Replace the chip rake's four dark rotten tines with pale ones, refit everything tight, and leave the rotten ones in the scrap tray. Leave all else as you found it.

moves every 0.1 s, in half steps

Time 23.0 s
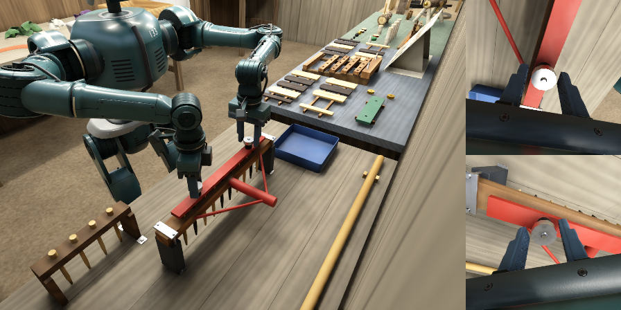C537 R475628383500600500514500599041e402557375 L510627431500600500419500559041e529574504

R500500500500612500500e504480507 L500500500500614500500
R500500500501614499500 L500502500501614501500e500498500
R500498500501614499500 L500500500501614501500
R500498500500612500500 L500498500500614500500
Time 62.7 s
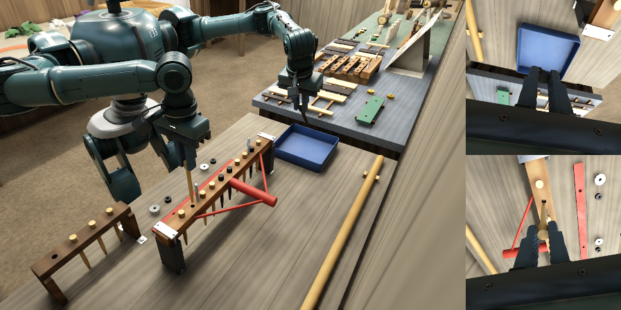C537 R473606379500600500417500556015e398556374 L551608447519594527417500557014e528558506

R499500499 L575560567522500486500
L570566561521500484500
L561576553519500486500
L553584547519500486500
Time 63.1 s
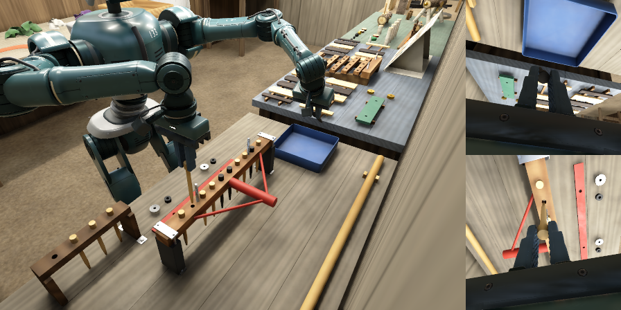C537 R473606378500600500417500556015e398556374 L566622460528586542417500556014e530565509

L540594536519500486500
L527596524518500487500e496548471
L513584512513502491500e493538471
L504558502506502495500
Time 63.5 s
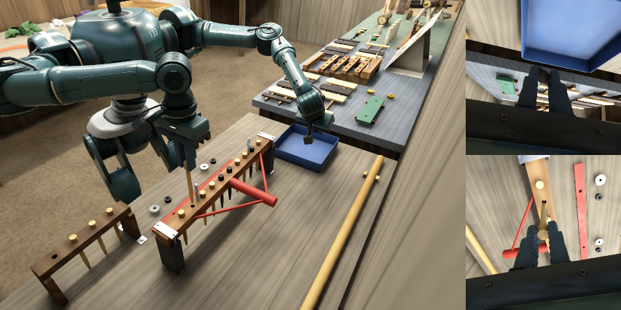C537 R473606378500600500417500556015e398556374 L573642466536577552417500556014e529574504

R499500501 L500532500
L500510500
hold
hold
hold
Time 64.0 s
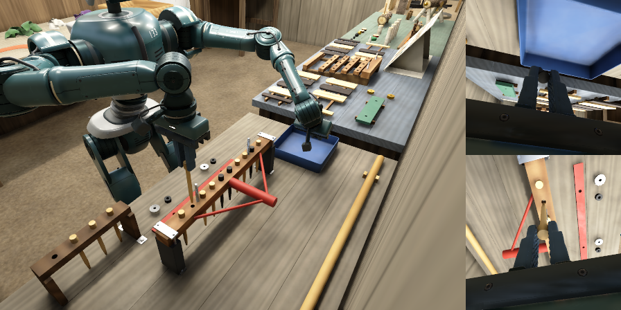C537 R473606379500600500417500556015e398556374 L573646466537577553418500557014e529576503

R501514501 L499518499
R501528501 L499540499
R503538500 L499554499
R501544499 L499556496
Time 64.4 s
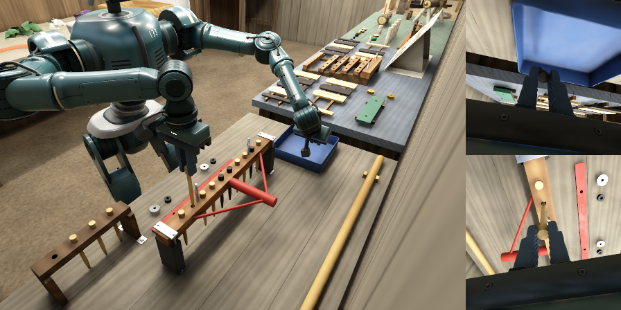C537 R473611379500600500417500556015e398558374 L572653466536577553418500557014e528580501

R500564500 L498550494
R499586501e500532494 L496540493
R499596501e500538494 L495532491
R500590500e506534498 L493530493
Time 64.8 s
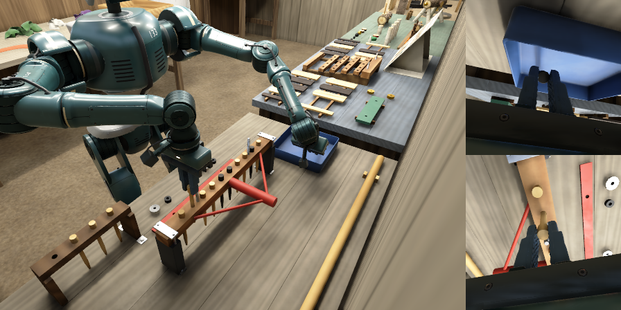C537 R473627379500600500417500556015e398565373 L572662465537576553417500556014e526586498

R500570500e507530499 L496520496
R500546500 L499508499
R501520501
hold
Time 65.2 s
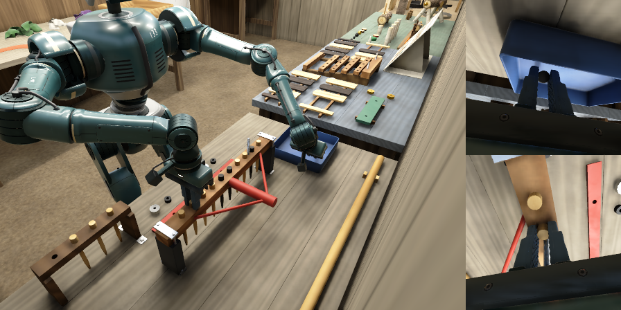C537 R473638379500600500418500557015e399570372 L571664464537577553418500557014e525588497

R500500500
hold
R500500500500500500513 L500500500500500500513
hold
hold
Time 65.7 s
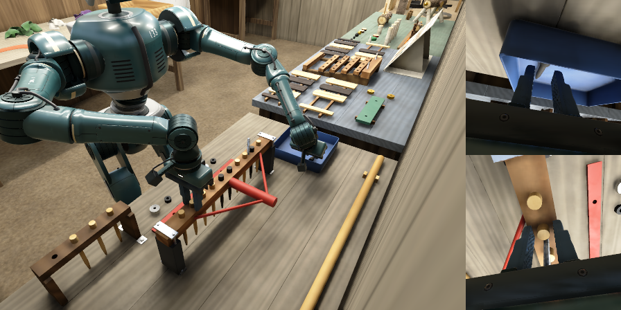C537 R473638379500600500418500557028e399570372 L571664464536577553418500557027e525588497

hold
hold
hold
R500494500 L500494500
R500476500 L500474500
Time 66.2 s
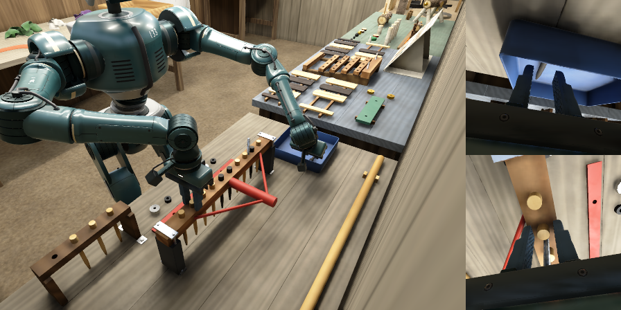C537 R473638379500600500417500557028e399570372 L571664464536577553418500557027e525588497

R500454500500500500503 L500450500500500500503
R499428501 L499424499491500505500e519446531
R490412498 L497404497484500512500e523432547
R458426486 L493392495479500516500
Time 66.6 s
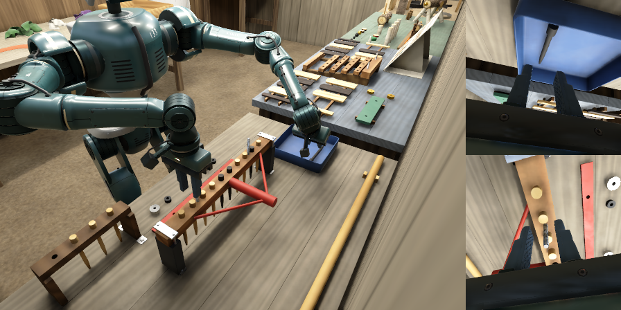C537 R472624379500600500417500556031e397563372 L571649463534581548418501557030e529577503

R425454476 L485392489478498517500
R404480468 L476396479476498516500
R400494466 L463400471476500516500
R398500467 L448416460479500516500e498458513
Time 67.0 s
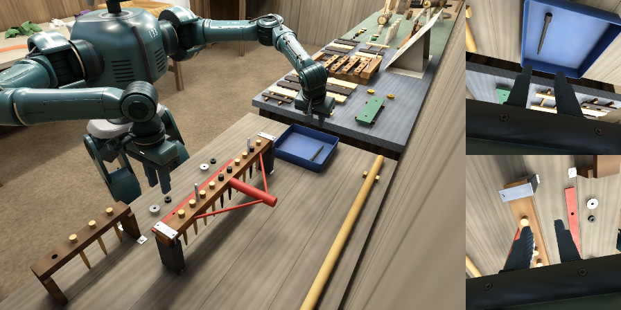C537 R454618373500600500417500556031e379562369 L566626459524591533418501557030e531567513

R400500469 L435430448479500516500
R400500466 L420452437478500517500
R400502466 L410472433476500516500
R398500467 L408490430476500516500
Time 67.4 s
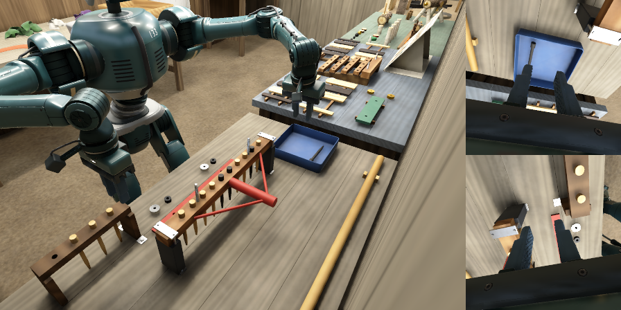C537 R432618366500600500417500556031e357565371 L550615447513598517418501557030e530562512

R400502469 L406500428478500517500e494500476
R401508467 L406502428478500517500
R407520468 L405500427476500516500
R429546478 L405502427476500516500
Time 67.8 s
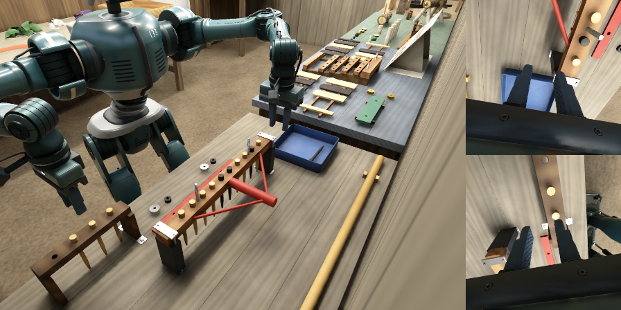C537 R412619359501600500417500556031e339570377 L530615431501600501418501557030e529563506

R457570488 L406502428475500517500
R482570492499500501500 L406502428476500518500e491512465
R495554497 L406500428478500517500e488508465
R500530500 L406498428476500516500
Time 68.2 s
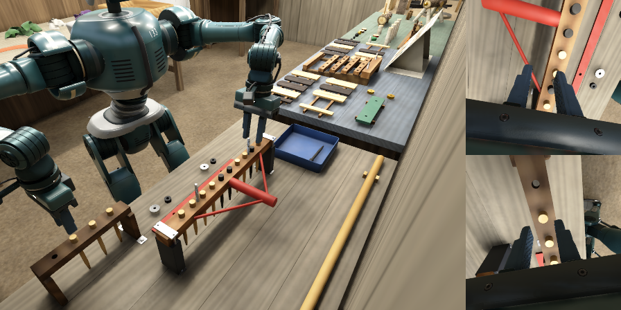C537 R406633357500600500417500556031e334573380 L509615416489598484417500556030e527566499

L406502428476500516500
L417522437479500513500
L433544449485500510500
L465554472e491526481
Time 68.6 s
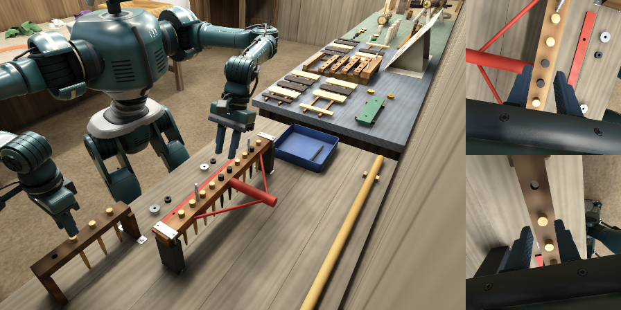C537 R406634357500600500417500556031e334573380 L492619403480593470417500556030e524572491

L489552491497500503500
L500532500
L501512501
hold
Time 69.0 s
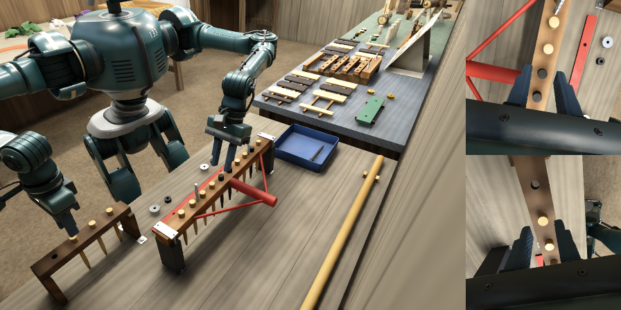C537 R406634357500600500417500556031e334573380 L490626401479593469417500556030e523575491

hold
R499522499 L500522503
R500542497e507500499 L498542504
R499546499e509500498 L497548503
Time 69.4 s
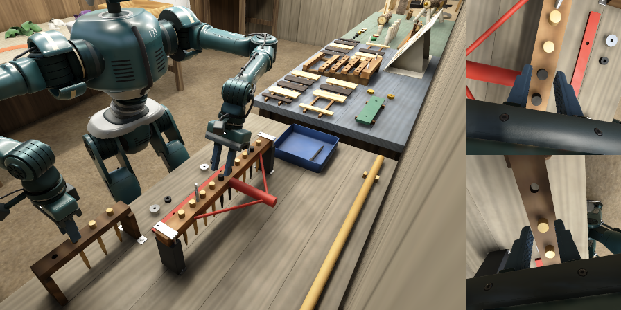C537 R406640357500600500417500556031e335573379 L490632402479593469417500556030e523577491

R500536500 L500538500
R500522500 L500522500
R500508500
hold
R500500500500500500470 L500500500500500500470
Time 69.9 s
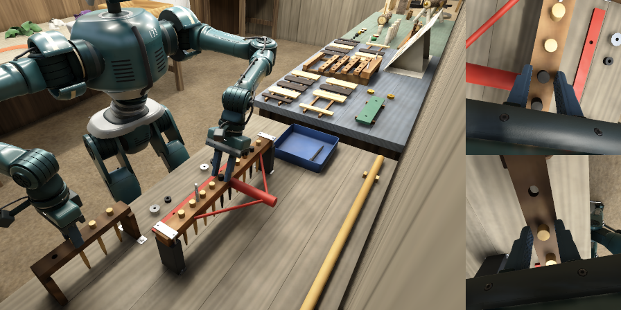C537 R406643357500600500417500556031e335574379 L490636402479593469417500556030e523580491

R500500500
L500500500
hold
hold
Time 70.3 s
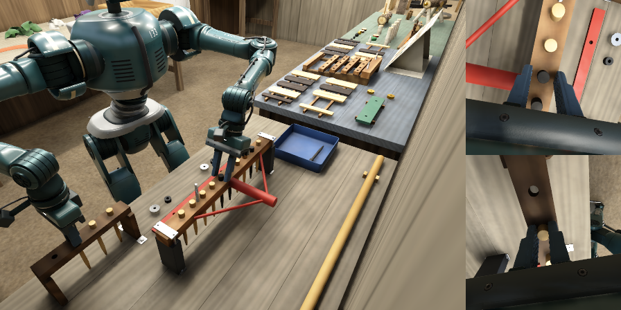C537 R406643357500600500417500556015e336574379 L490636402479593469417500556030e523580491

hold
hold
hold
hold
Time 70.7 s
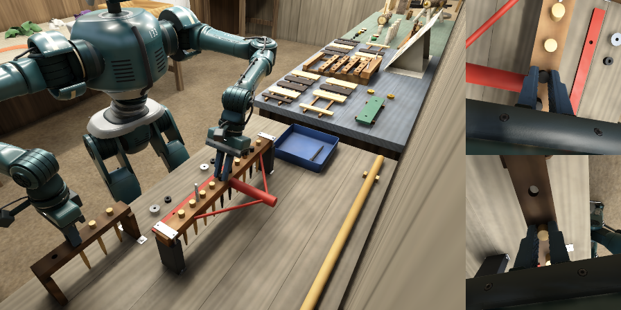C537 R406643357500600500417500556015e335574379 L490636402479593469417500556014e523580491

hold
R500476500 L500478500
R500450500 L500450500
R500422500 L500420500
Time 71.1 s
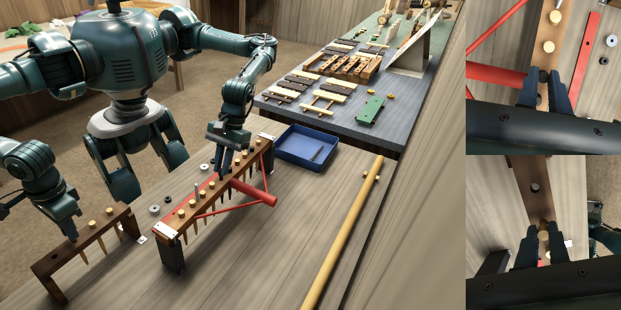C537 R406637357500600500417500556015e335573379 L490629402479593469417500556014e523578491

R500404500 L500404500
R500392500 L500394500e496440496
R501392501 L500392500
R503392503 L500392500
